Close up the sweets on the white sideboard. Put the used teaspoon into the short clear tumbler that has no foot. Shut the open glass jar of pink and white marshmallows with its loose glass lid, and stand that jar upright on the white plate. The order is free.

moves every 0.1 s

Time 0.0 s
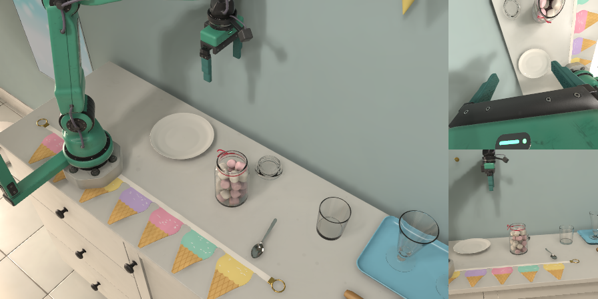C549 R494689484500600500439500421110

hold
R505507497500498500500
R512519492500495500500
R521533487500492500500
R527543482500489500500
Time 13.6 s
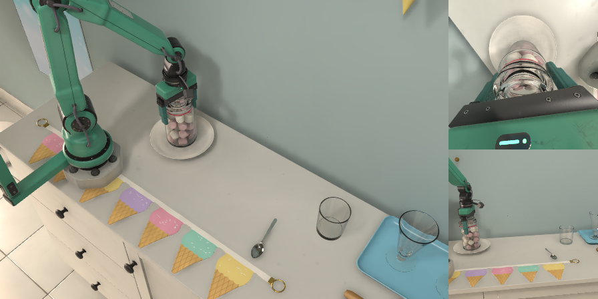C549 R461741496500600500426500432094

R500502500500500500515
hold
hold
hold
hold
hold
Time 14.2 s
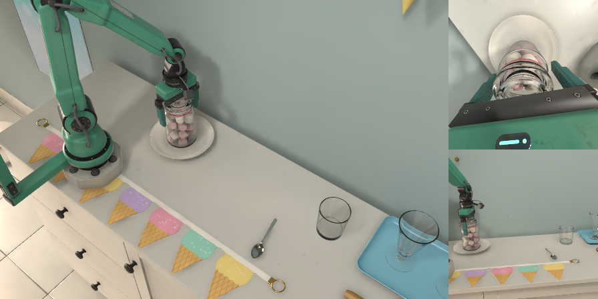C549 R461742496500600500426500432109

R500485500
R500468499
R501450499
R502442496500502500495
R509450486500508500500
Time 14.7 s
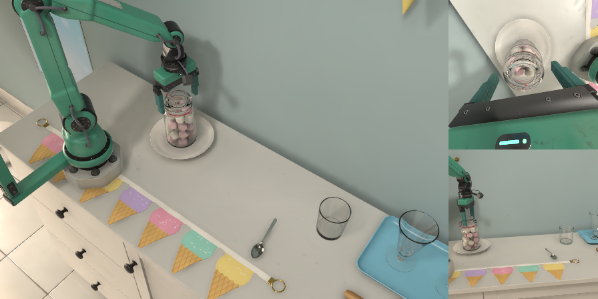C549 R462727496500600500426500433105

R517464475500515500489
R524484465500520501500
R528499460500523501495
R530509457500524500500
R531512456500524500493
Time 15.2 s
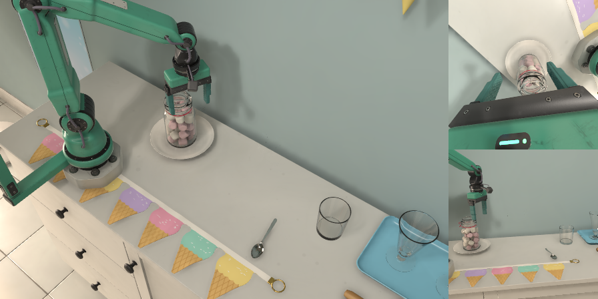C549 R472722481500600500410500457087

R532514454500524500500
R534515451500524500493
R536516449500524499500
R538516446500524499492
R539517445500523499500
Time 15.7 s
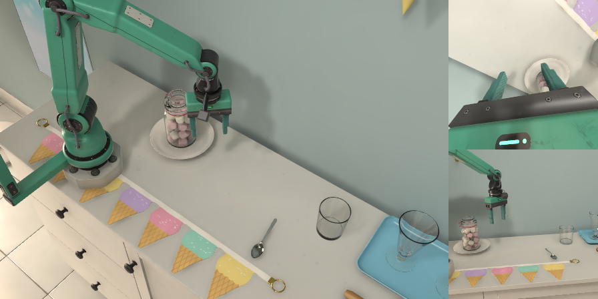C549 R486728462500600500401500490071

R539517443500523500493
R540518443500522500500
R540518443500520500492
R540518443500519499500
R540518443500518499493
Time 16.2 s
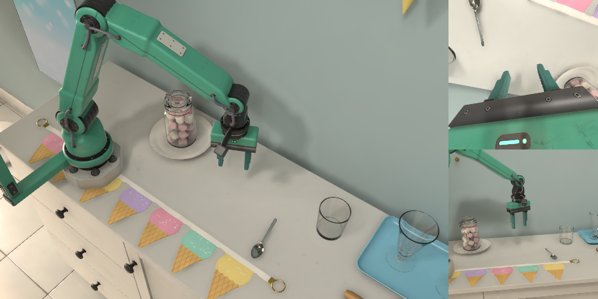C549 R501734441499600500401499516056

R541518443500517499500
R541518443500517499492
R539521445500515499500
R537526448500514499491
R530533458500511499500
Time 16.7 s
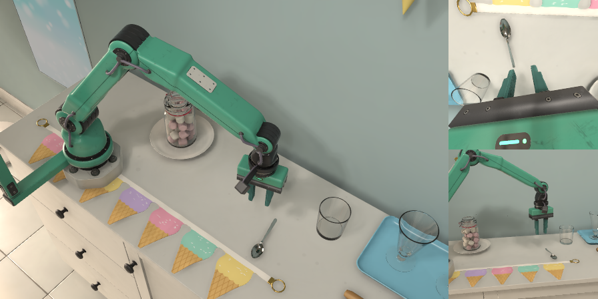C549 R519743417499600500408499540032

R522539469500508499496
R513540482
R507536491
R503525496500501500500
hold
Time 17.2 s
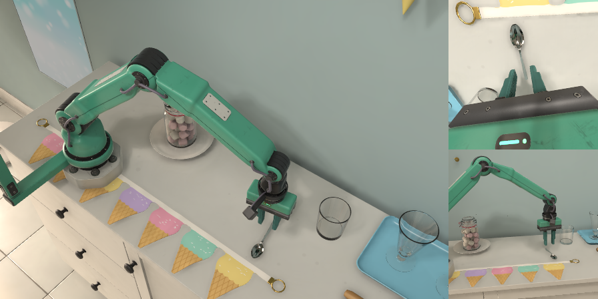C549 R523756411500600500411500545028

hold
hold
hold
R501510500
R501520500
R501526500
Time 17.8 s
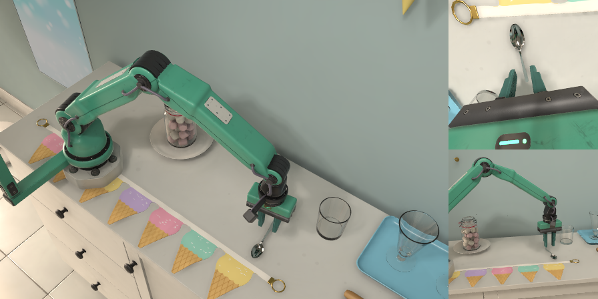C549 R524759410500600500411499545028

R500525500
R500520500
R500516500
R500510500
hold
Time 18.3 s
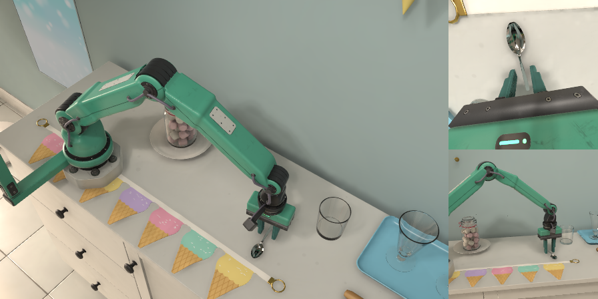C549 R524767410499600500411499545028

hold
R500501500500500500471
R500500500
hold
hold
